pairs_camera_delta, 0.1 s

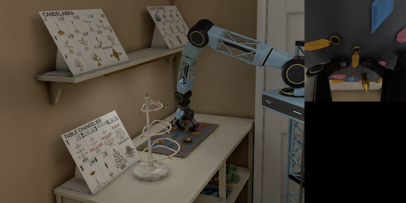R 227 185 2279, 14 82 56, -91 -11 39, 25, tips 0 -25 157, 30 123 158, 0 23 160, -30 123 158. Base. Camera 788, -5 -97 -26

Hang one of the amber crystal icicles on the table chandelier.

position x=+0 y=+2 z=+0 rotation rx=+0.1 ry=+0.0 rz=+0.1 grip=-8 thumb thumb_x=+0 thumb_y=+4 thumb_z=+1 index index_x=+0 index_y=+2 index_z=-1 middle middle_x=+0 middle_y=-5 middle_z=+0 ring ring_x=+0 ring_y=+2 ring_z=-1 | base forward=+0 left=+0 turn_left=+0.0
